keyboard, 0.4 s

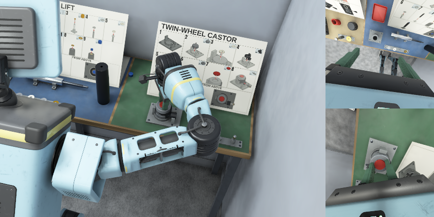R 90 1097 933, -1 100 1, -31 -1 95, 30. L -553 858 1074, 0 100 0, 98 0 -19, 110. Base. Camera 1175, 6 77 64, 100 -8 0

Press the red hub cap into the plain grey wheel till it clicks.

R> r3 x30
